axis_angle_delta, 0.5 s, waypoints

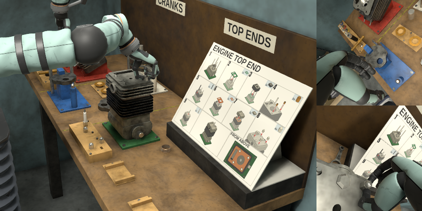R 615 -112 992, -1 0 -100, 90 -43 -1, 3, tips 13 27 90, 16 48 91, 5 36 56. L 454 229 1047, -1 -42 -91, 0 -91 42, 32, tips 13 -16 105, 20 -61 105, 5 -62 105. Base. Camera 96 -1165 1477, 42 79 -44, 89 -46 2

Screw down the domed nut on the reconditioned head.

right position: 0.2 0.2 0.0; rotation: -0.03 -0.02 -1.00 19.6; gripper: 0.2; thumb: -0.1 0.0 0.0; index: 0.0 0.0 0.0; middle: 0.0 0.0 -0.1
left position: 0.1 0.2 -0.1; rotation: -0.96 0.24 0.15 0.1; gripper: 3.3; thumb: 0.0 0.0 0.0; index: 0.0 0.0 0.0; middle: 0.0 0.0 0.0
base: 0.0 0.0 0.0
